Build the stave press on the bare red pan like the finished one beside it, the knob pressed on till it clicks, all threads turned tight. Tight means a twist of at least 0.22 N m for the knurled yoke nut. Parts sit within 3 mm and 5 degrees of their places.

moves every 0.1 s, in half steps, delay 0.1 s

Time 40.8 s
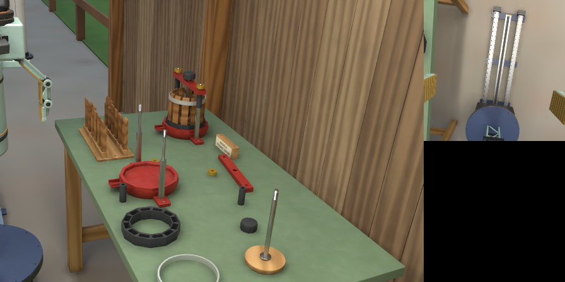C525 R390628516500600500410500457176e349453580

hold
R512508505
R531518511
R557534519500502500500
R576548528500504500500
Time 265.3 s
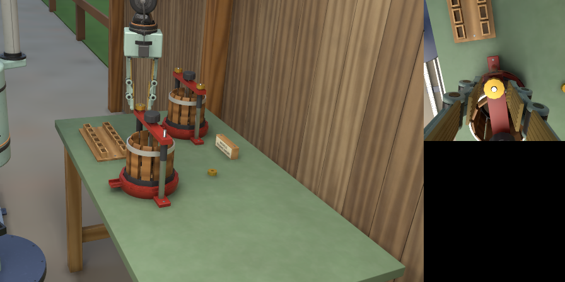C525 R458652640500600500595500531043e410460639

R500500500500418500500
R500500500500420500500
R500500500500420500500
R500500500500420500500
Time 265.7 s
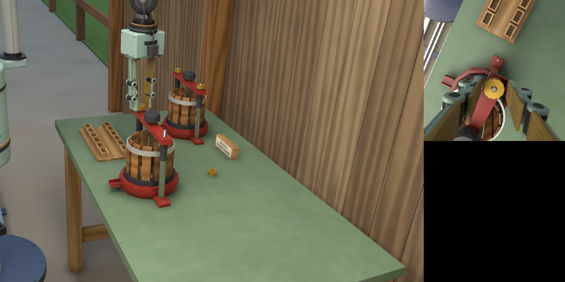C525 R458652640500600500565500576043e410460639

R500500500500434500460
R500500500500458500460
R500500500500498500460
R500500500500544500467
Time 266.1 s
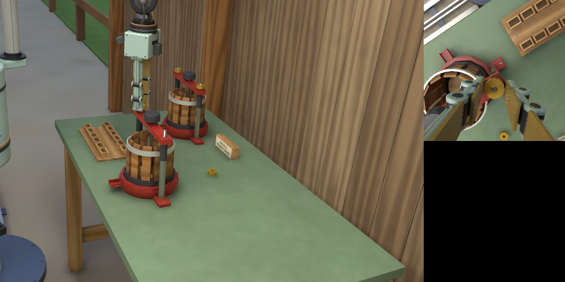C525 R458652640500600500522500597033e410460639

R500500500500574500500
R500500500500582500500
R500500500500582500500
R500500500500582500500
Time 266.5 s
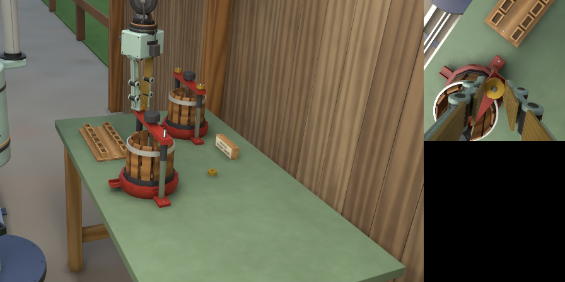C525 R458652640500600500569500573032e410460639

R500500500500582500500
R500500500500582500500
R500500500500582500500
R500500500500580500500
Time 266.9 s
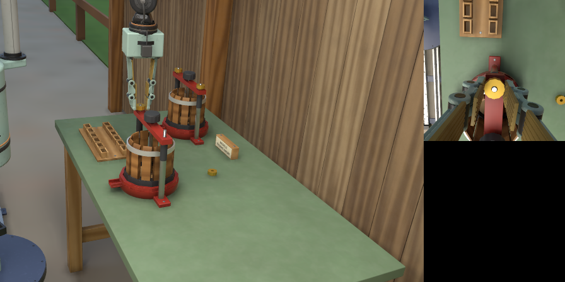C525 R458652640500600500598500519032e410460639

R500500500500580500500
R502500500500582500500
R502500500500582500500
R502500500500582500500
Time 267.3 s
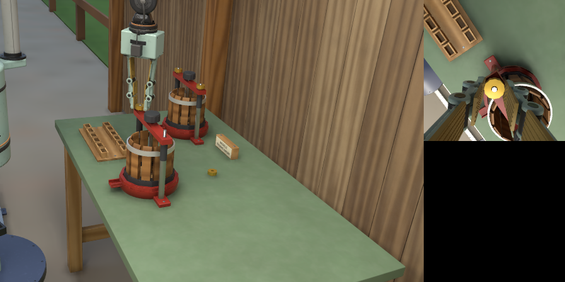C525 R458652640500600500594500466032e410460639

R502500500500582498500
R502500500500580498500
R502500500500580500500
R502500500500582500500
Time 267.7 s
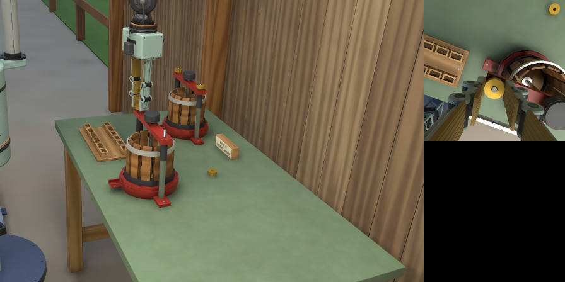C525 R458652640500600500550500414032e410460639

R502500500500582500500
R502500500500580498500
R502500500500580498500
R502500500500582498500
